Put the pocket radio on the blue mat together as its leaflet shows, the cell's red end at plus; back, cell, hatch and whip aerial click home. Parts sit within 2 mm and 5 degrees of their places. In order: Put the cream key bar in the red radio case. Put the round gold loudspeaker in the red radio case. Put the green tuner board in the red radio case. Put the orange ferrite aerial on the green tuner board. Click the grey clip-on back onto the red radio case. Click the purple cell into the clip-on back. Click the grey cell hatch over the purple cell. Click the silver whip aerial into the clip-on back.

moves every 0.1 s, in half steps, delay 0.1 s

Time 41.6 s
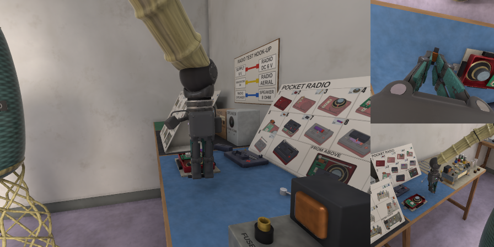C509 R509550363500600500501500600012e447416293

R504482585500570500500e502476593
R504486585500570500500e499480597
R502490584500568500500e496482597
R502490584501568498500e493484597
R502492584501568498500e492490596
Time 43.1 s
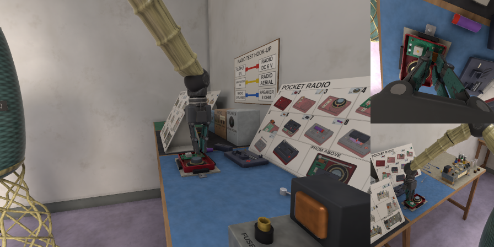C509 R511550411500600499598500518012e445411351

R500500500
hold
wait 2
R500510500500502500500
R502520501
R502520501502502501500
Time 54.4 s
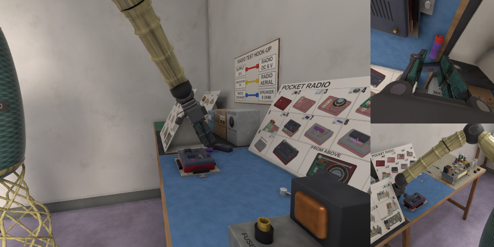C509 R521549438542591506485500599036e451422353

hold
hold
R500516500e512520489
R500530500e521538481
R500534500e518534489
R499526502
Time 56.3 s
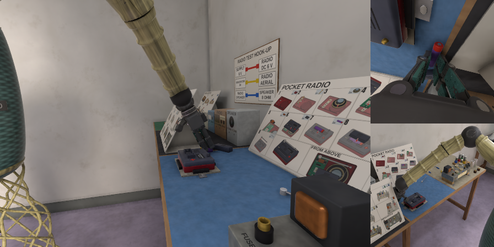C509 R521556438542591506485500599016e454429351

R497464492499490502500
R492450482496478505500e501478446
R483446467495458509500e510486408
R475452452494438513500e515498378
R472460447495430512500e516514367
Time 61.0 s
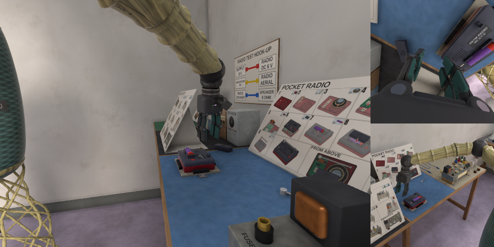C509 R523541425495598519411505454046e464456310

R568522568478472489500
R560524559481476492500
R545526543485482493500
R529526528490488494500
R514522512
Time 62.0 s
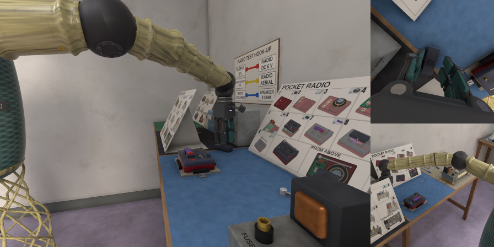C509 R540551441500600500425500434046e463468353

hold
hold
R502516501
R503530503
R502532501
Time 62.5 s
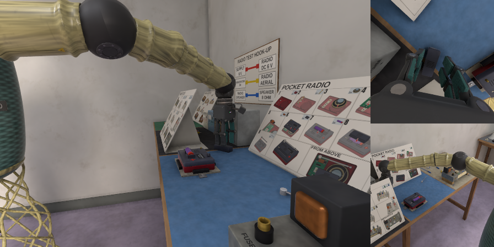C509 R540553441500600500425500434046e463469353

R501524498
R500512500e500514497
R499504502
hold
R500500500500500500460
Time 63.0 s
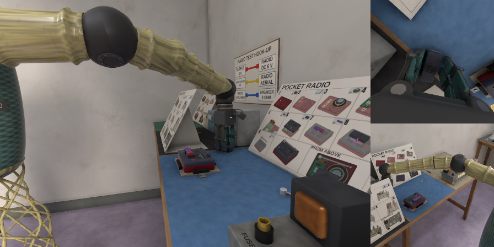C509 R541558441500600500425500434046e463473354

R500498500500500500460
R500498500500500500460
R500500500500500500469
hold
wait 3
R499492502
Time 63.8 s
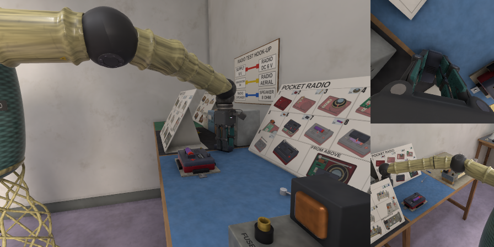C509 R541558441500600500425500434030e463473354

R498480499
R491462489500506500500
R478450476500514500500
R458446454500524500500
R441450434500534500500e507428390
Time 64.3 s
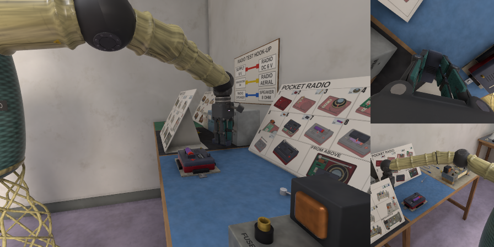C509 R537549438501600500420500440030e464466349

R430458422502538501500e504432385
R425470418500540503500e494434390
R424478417499538504500e488438397
R421484417499534504500e482442403
R424490417499526504500e481454408
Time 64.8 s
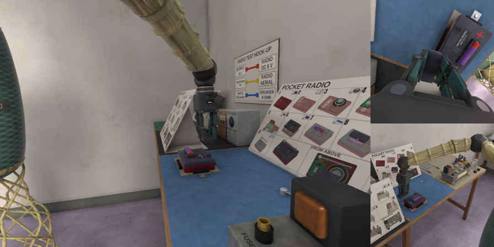C509 R517540416501600500404501471030e463446319

R432494423499516502500e481464418
R447502442499508502500e484478439
R463510460e490490460
R480514480e497500482
R494514492
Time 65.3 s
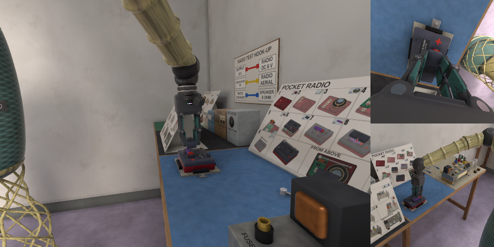C509 R502540401501600500402501482030e458437300

R498512499
hold
hold
hold
hold
R502512501497500500500
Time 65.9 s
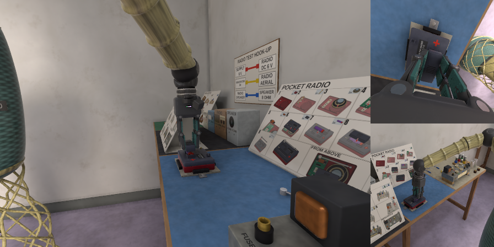C509 R502542400500600500402500482030e458438299

R503524500496500502500
R502524501497500500500
R500518500
R500522500
R500528500e505522494
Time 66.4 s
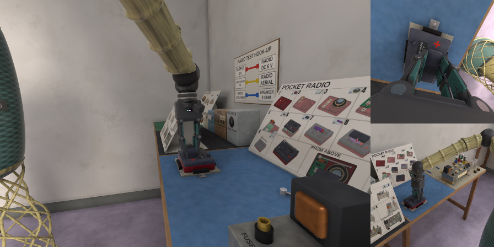C509 R502545400500600497402500482030e459439302

R500534500
R500538500
hold
R500528497
hold
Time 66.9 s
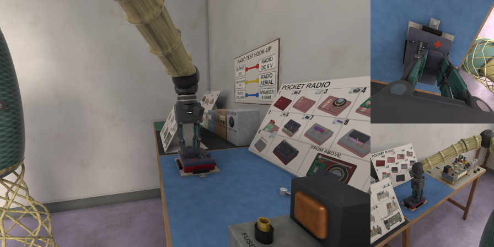C509 R502547400501600497402500482031e459440302

hold
hold
R501528498
R501530498
hold
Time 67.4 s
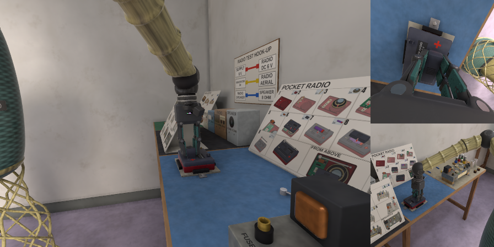C509 R502547400501600497402500482030e460440302

R501530498
hold
hold
hold
R500518500
R500508500
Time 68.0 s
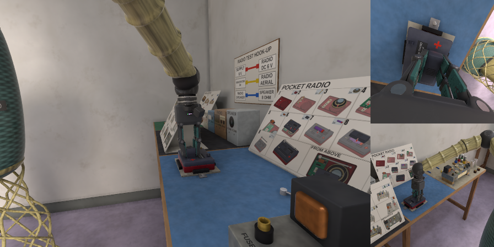C509 R502548400500600497402500482030e460441302

R500500500
R500490500
R500482500
R500478500e497492495
R500480500e498496496
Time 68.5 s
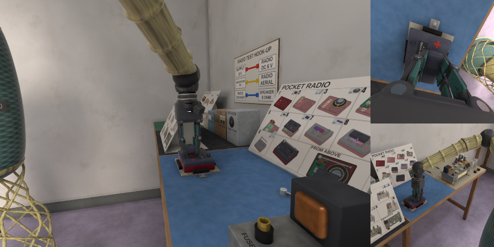C509 R502545400500600498402500482030e459439301

R500482500
hold
R500496500
R500500500
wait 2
R500506500
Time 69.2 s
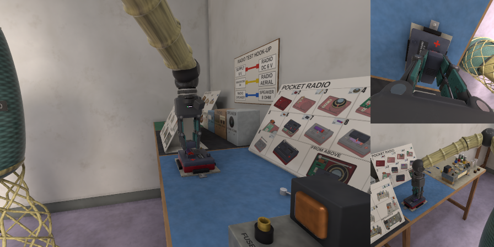C509 R503542400500600498402500482030e458438300

R502512501499502502500
R502514501
R500512500
R500510500
R498508499503500500500
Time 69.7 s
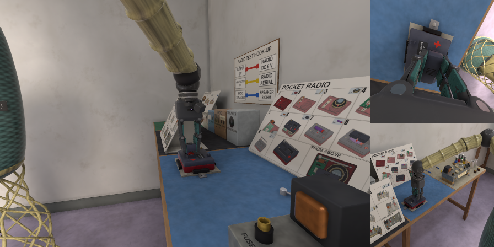C509 R503545400499600497402499483030e459439301

R498506499
R500504497
R500504497502500501500
R500504497504500501500
R501504498507500501500
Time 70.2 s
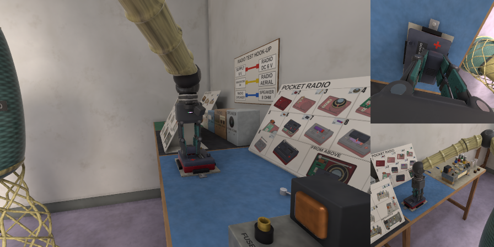C509 R503547400499600499402499483030e459440300

R501504498507500501500
R498504499507500501500e501518480
R498504499507500501500
R501504498509500502500
R500504500509500502500
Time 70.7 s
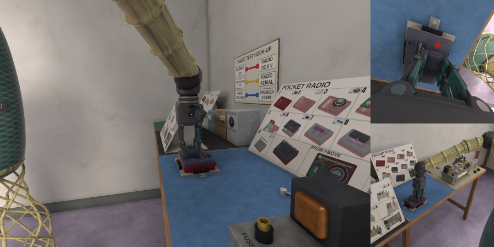C509 R503548399498600506402499483030e459444295

R500504500
R500500500503500500500
hold
hold
R500500500
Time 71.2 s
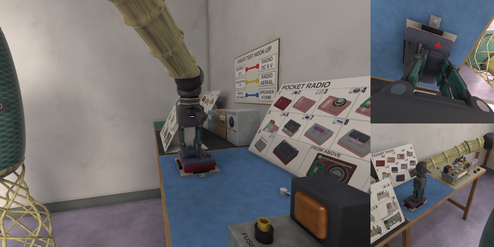C509 R503549399497599510402499482030e459445292

hold
hold
R500500500500500500511
hold
hold
hold
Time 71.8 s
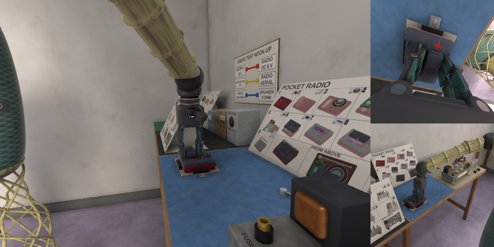C509 R503549399497599510402499483041e459445292

R499498504496500499500
R498496512488500498500
R496496517487502497500
R494496519487500497500
R497496510488500498500
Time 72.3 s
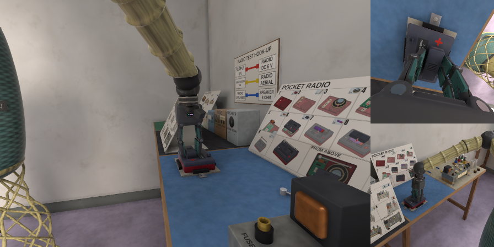C509 R502548402499600503401500483041e459443298

R499498504
hold
hold
R499500502500500500460
hold
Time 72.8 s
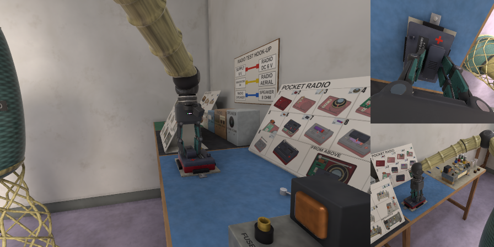C509 R502548402500600499401499483041e460441303

hold
hold
hold
hold
hold
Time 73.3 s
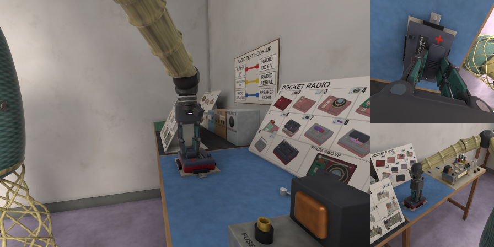C509 R502548403500600499401499483030e460441303

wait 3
R500504500
R500510500
R500514500
R500518500
Re504518495
hold
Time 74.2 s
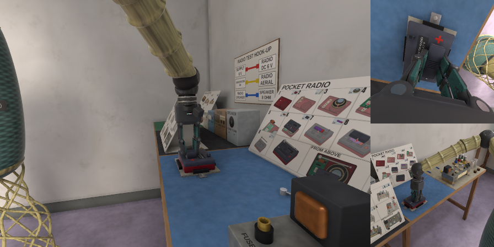C509 R502548403500600499401500483030e460441303

hold
hold
R500508500
R500502500500500500511
hold
R500498500
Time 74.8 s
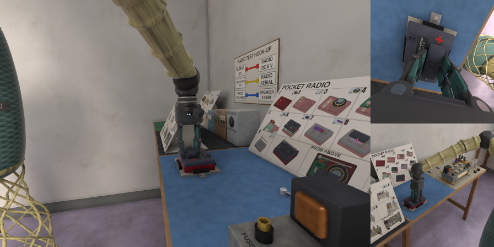C509 R502548403500600499401499483041e460442302

hold
hold
hold
R499492502
R499482502
R500476500
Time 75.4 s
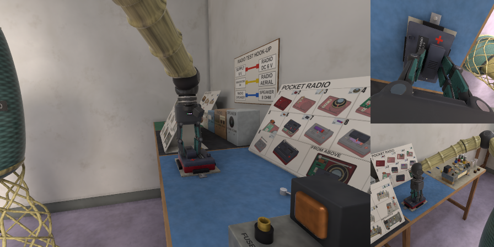C509 R502548403500600499401500483041e460441302

R503474497
R515478486500508500500
R530484471500520500500
R552490452502532501500e496504473
R566496438500542500495e496510468
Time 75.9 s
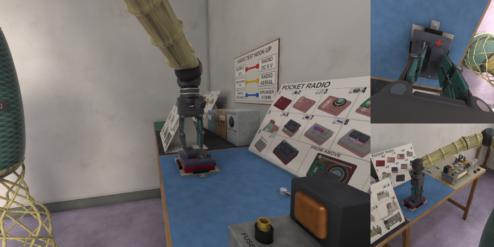C509 R505542399500600499400500490041e458437300

R571502432500546500500e496508471
R574502432500546500495e496508473
R573504433500546500500e498510480
R571508432498546499500e499512483
R573510430498546499497e500514487
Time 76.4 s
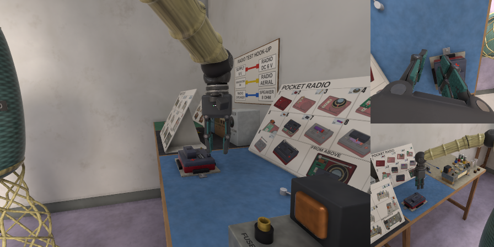C509 R525542381499600500405499533033e458440293

R571510432500546497495e503518490
R573512433500546497500
R573514433500544500500
R566516438500542500500
R557520446498536499500e509528505
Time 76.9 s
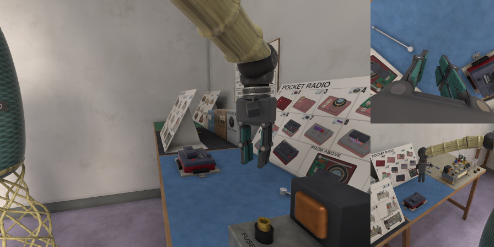C509 R545545362499600500429499570028e458446290

R542522460498526499500e507528504
R529522475500518497500e506522502
R513518490500510497500
R503514497
R499510502
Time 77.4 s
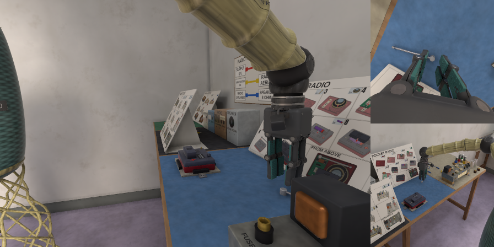C509 R555550352499600501447499585028e460452291

hold
R500500500
hold
hold
hold
R500516503500498500500
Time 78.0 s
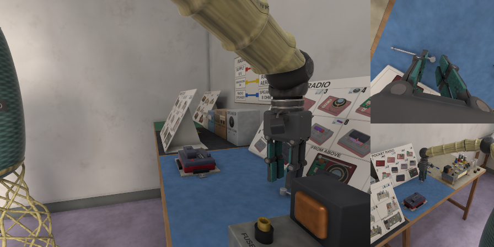C509 R555552352500600500447500585028e460453291

R500532506
R500534503
R502524501
R500512500
hold
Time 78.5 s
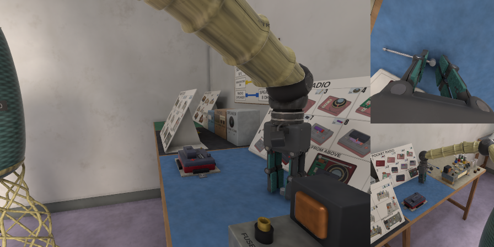C509 R556559353500600500446500584028e461456293

hold
R499500502500500500472
hold
hold
hold
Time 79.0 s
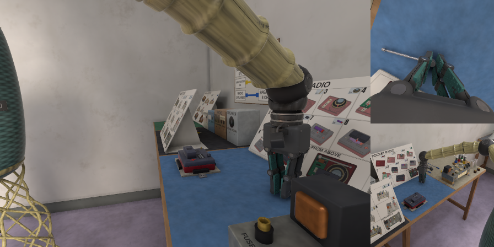C509 R555559353500600500446500584010e461456293

hold
hold
hold
hold
R500492500
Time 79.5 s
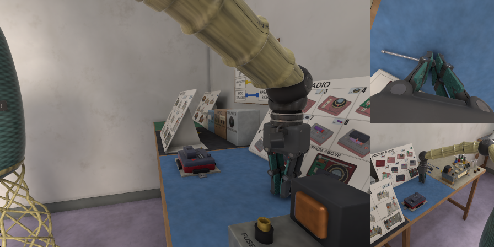C509 R555559353500600500446500584009e461456293

R497482503
R490472515500502500500e497482500
R477466533499506502500e496476505
R462466557499510502500e497466516
R451468579500514500500e496460523
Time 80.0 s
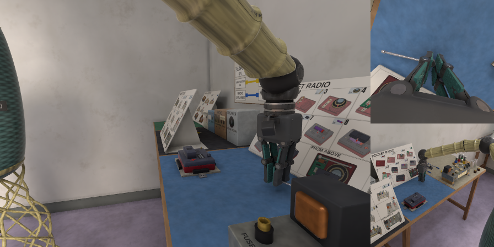C509 R552553358500600500449500586009e461453293

R443472588500516500500e497460529
R440476588499518502500e497464534
R442480590500518500500
R440482591502516501500
R440482591500516503500e497468550
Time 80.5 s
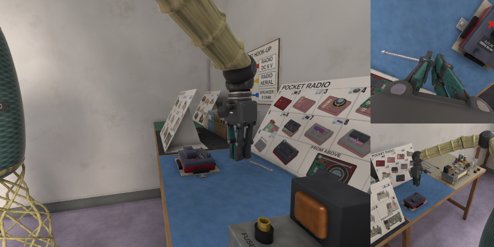C509 R537546382501600499463501593009e460441302

R440484591499516502500e497474550
R440486591500518500500e497476553
R442490590502518501500e496478554
R447492581502514501500e494478553
R452496572500512500500e495484549
